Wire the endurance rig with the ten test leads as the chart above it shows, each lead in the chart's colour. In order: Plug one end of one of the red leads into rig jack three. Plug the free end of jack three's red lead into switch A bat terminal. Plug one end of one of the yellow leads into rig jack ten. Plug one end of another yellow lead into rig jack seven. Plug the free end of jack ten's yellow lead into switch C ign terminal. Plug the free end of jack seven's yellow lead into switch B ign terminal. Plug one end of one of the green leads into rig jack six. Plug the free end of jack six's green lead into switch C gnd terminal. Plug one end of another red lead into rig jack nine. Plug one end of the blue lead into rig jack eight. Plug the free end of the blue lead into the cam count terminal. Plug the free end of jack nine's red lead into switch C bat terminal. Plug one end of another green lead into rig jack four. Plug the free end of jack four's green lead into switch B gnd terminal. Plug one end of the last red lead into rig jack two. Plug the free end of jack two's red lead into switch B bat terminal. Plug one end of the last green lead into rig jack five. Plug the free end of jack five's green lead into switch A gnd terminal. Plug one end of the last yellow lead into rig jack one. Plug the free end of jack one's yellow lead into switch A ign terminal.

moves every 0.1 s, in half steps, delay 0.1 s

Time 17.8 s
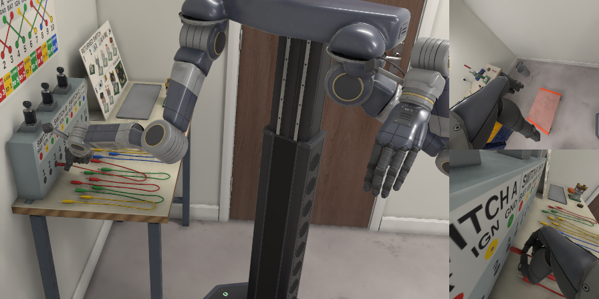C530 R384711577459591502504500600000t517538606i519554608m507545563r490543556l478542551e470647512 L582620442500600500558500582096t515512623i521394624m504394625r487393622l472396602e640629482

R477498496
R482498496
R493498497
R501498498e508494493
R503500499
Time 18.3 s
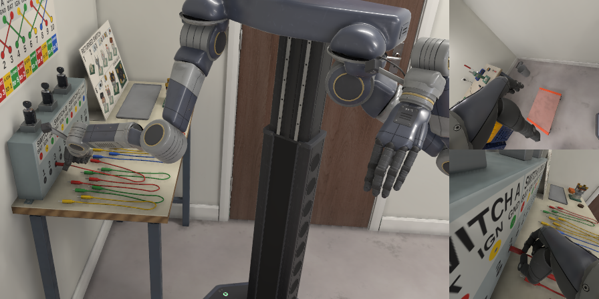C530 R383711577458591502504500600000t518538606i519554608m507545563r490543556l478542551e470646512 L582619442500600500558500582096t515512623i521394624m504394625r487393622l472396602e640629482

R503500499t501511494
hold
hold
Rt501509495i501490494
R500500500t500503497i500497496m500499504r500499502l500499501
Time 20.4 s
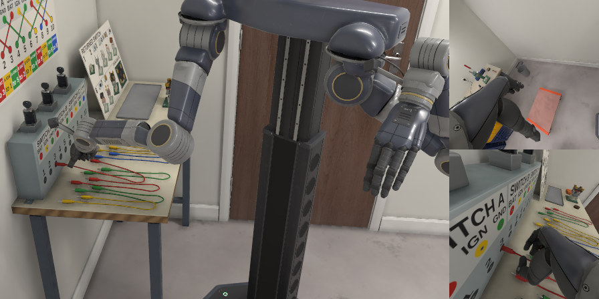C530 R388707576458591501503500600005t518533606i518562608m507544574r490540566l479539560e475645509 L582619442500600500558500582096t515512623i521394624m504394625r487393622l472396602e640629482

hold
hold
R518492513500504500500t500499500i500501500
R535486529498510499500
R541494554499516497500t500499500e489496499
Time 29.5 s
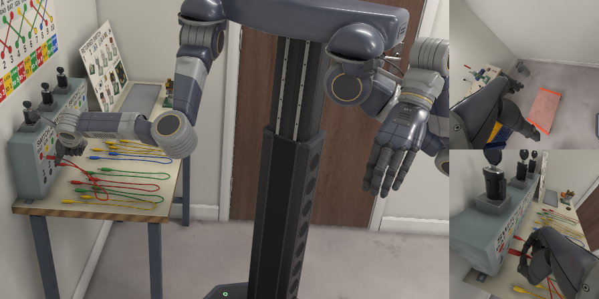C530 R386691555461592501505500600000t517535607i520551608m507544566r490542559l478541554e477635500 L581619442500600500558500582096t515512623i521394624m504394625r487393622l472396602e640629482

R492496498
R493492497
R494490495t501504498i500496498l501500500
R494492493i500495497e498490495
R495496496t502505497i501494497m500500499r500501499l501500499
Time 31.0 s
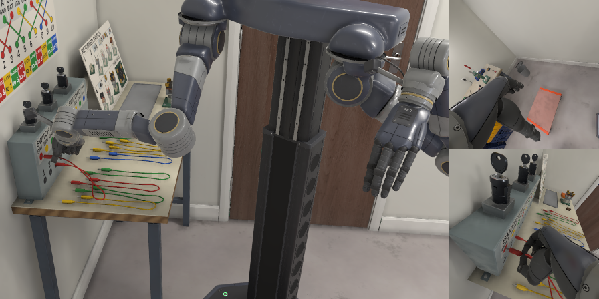C530 R385689554461592501505501600000t517536606i519551608m507545563r490543556l478542551e477633500 L582620442500600500558500582096t515512623i521394624m504394625r487393622l472396602e640629482

hold
R495500502
R490502502t502510495i502490493
R487502500t502512494i503489492
R484500501
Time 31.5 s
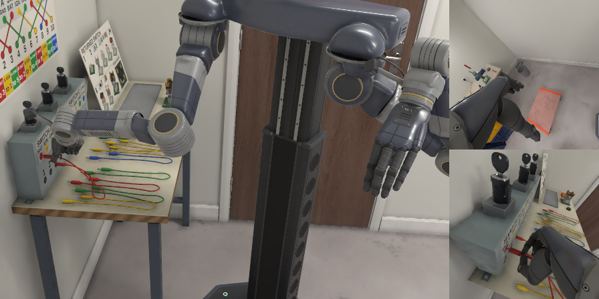C530 R384689554461592501505501600000t517536606i519552608m507545563r490543556l478542551e476633500 L582620442500600500558500582096t515512623i521394624m504394625r487393622l472396602e640629482

R482500501i503488492
R478500499
R477500498
R478500499
R486500498
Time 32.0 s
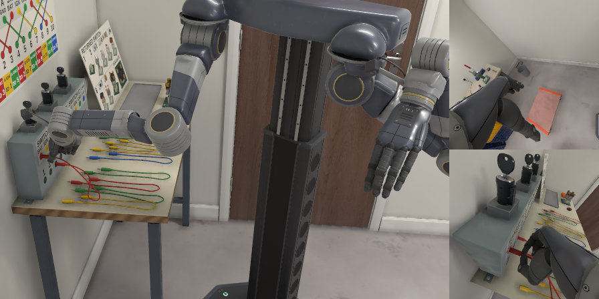C530 R382689554461592502506501600000t517536606i519552608m507545563r490543556l478542551e474634501 L582620442500600500558500582096t515512623i521394624m504394625r487393622l472396602e640629482

R496500498
R506500501
R508500502
Rt501510495i502490493
Rt501509495i502491494
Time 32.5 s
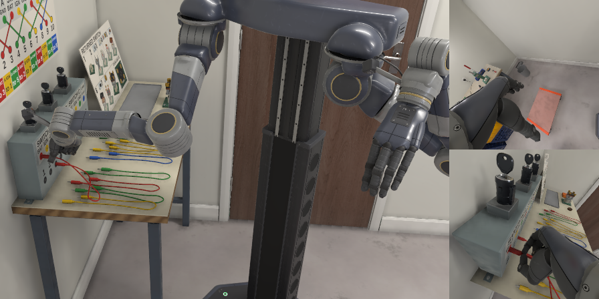C530 R382689554461592501505501600000t517536607i519551608m507545563r490543556l478542551e476634500 L581619442500600500558500582096t515512623i521394624m504394625r487393622l472396602e640629482

Rt501510495i502490493
Ri502489493
Rt501507496i501494495m500499503r500499502l500499501
R502500501t500501499i499503498m500498507r500499503l501498505
Rt500497500i499510500r500498508l500499505
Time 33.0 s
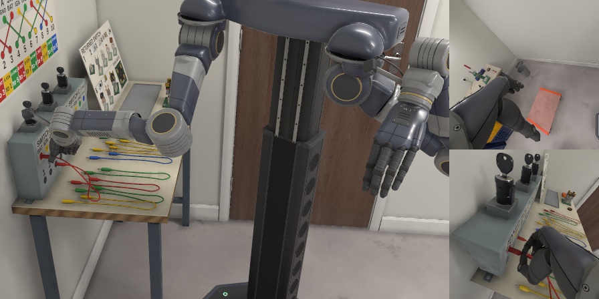C530 R382689554461592501505501600000t518536606i519552608m507544566r490542558l478540553e475634500 L581619442500600500558500582096t515512623i521394624m504394625r487393622l472396602e640629482

Rt500495500i499510500m499500508r500499505l501499507
hold
Rt500498500m500500502r500500502l501499503
Rm500500501
Ri500499500m500500501r500500502
Rr500500502
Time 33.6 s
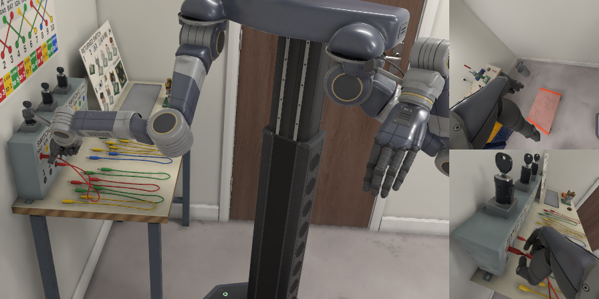C530 R383689554461592501505501600006t518532606i518562608m506543574r490541565l479539560e476634500 L582619442500600500558500582096t515512623i521394624m504394625r487393622l472396602e640629482

R504498502
R508496502
R514492502
R521482503
R523476502e518484489
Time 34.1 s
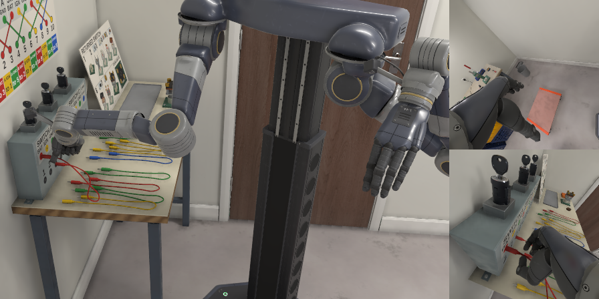C530 R386687553460592501505501600005t518532606i518562608m506543574r490541566l479539560e479633499 L581619442500600500558500582096t515512623i521394624m504394625r487393622l472396602e640629482

R517482501
hold
hold
hold
hold
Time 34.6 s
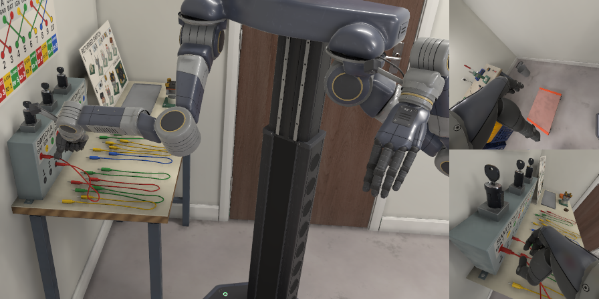C530 R388685553461592501505501600005t518532606i518562608m506543574r490541566l479539560e480631498 L582620442500600500558500582096t515512623i521394624m504394625r487393622l472396602e640629482

R515494516t500499500i500501500
R532492532
R540506556
R539520577501502498500e499512506
R537528587501504498500e487514509
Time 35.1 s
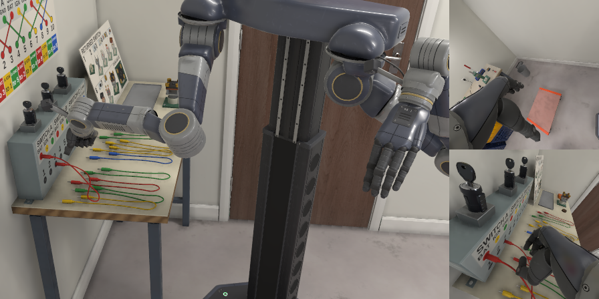C530 R395686564461592502506500600007t518531606i518563608m506543574r490541566l479539560e482633499 L582620442500600500558500582096t515512623i521394624m504394625r487393622l472396602e640629482

R535530586e483518512
R535530586500502500500
R537528587501504498500
R539528588
R539528588498504499500
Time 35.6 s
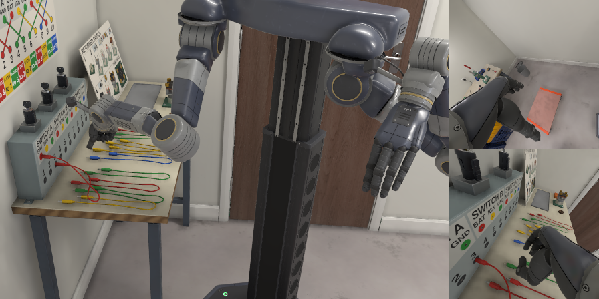C530 R405694588462592503508500600007t518531606i518563608m506543574r490541566l479539560e477640504 L582619442500600500558500582096t515512623i521394624m504394625r487393622l472396602e640629482

R537528587
R535530586501502498500
R537530587501504498500
R537528587
R537528587500502500500
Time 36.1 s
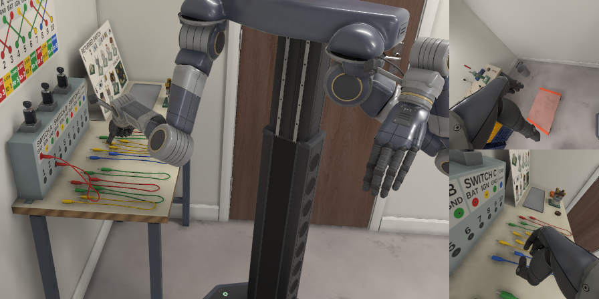C530 R415703612463593504511501599007t518531606i518563608m506543574r490541566l479539560e474653518 L581619442500600500558500582096t515512623i521394624m504394625r487393622l472396602e640629482

R538528586500502500500
R538530586500504500500
R534530584501504498500
R527532570e521532565
R523536550500502500500
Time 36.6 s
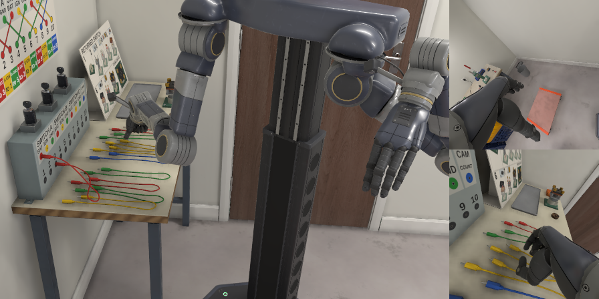C530 R424711634464593505513500599007t518531606i518563608m506543574r490541566l479539560e477665536 L581619442500600500558500582096t515512623i521394624m504394625r487393622l472396602e640629482

R513530526500504500500
R503522508
R500512500
hold
hold
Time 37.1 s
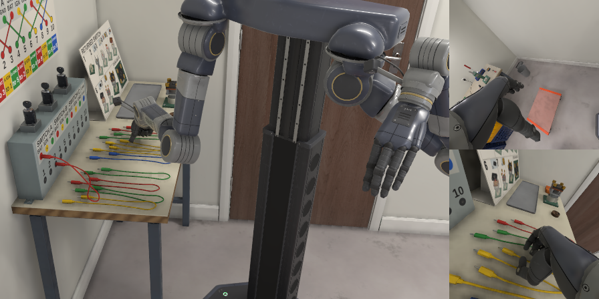C530 R426716637464593505515500599007t518531606i518563608m506543574r490541566l479539560e478666539 L581619442500600500558500582096t515512623i521394624m504394625r487393622l472396602e640629482

R499500502
hold
R497502501
R488508503500502500500
R478516505
R480524506498502499500
R485528504500502500500
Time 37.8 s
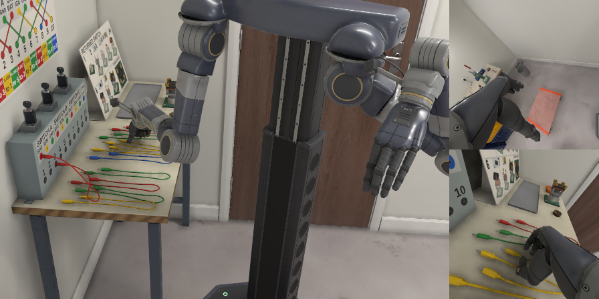C530 R422719638464593505516500599007t518531606i518563608m506543574r490541566l479539560e477666542 L582619442500600500558500582096t515512623i521394624m504394625r487393622l472396602e640629482

R492522503500502500500
R497514501
R500508500
hold
Ri499500500
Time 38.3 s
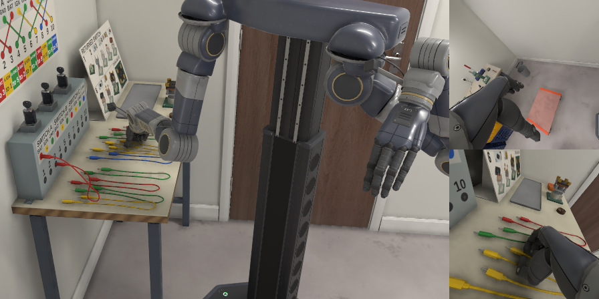C530 R421722638464593506517500599007t518531606i518563608m506543574r490541566l479539560e476666543 L582620442500600500558500582096t515512623i521394624m504394625r487393622l472396602e640629482

hold
hold
R500508500t500500501
Rt500504501i500496501
hold
Rt500504500i501495500
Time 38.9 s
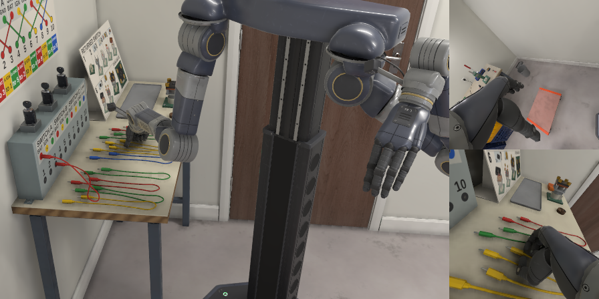C530 R421722638464593506517500599005t518533606i518562608m506543574r490541566l479539560e476666543 L582620442500600500558500582096t515512623i521394624m504394625r487393622l472396602e640629482

Rt500503500i501494500
hold
Ri500495500
Rt499497500i500495500
Ri500495500
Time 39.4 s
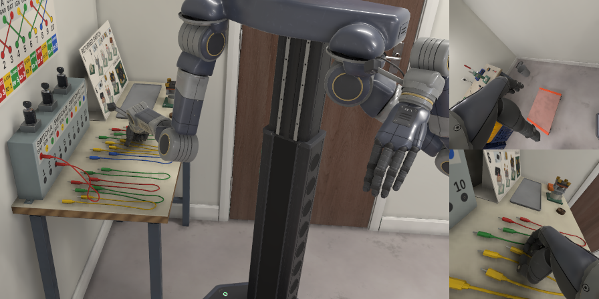C530 R421722638464593506517500599000t518536607i519556608m506543574r490541566l479539560e476666543 L582620442500600500558500582096t515512623i521394624m504394625r487393622l472396602e640629482

Rt500501499i501498499
Rt500505498i501497497m500500498r500500498l500501498
Rt500507497i501495496m500500497r500500497l501500497
Ri501494497m500500497r500500497l501500497
Rm500500497r500500497l501500497
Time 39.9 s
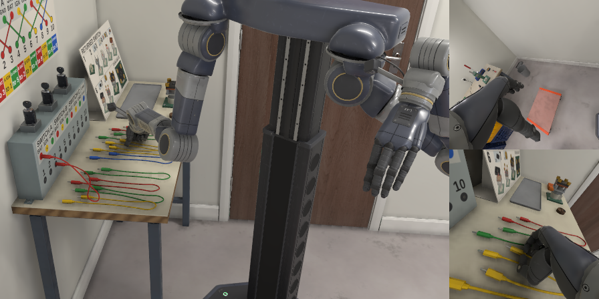C530 R421722638464593506517500598000t518536605i519554607m506543572r490540564l479539557e476666543 L582620442500600500558500582096t515512623i521394624m504394625r487393622l472396602e640629482

Rt500505498m500500497r500500497
Rm500500497r500500497l500500498
Rm500500497r500500497l500500498
hold
R498504499t500507497i501494497m500500497r500501497l500501498
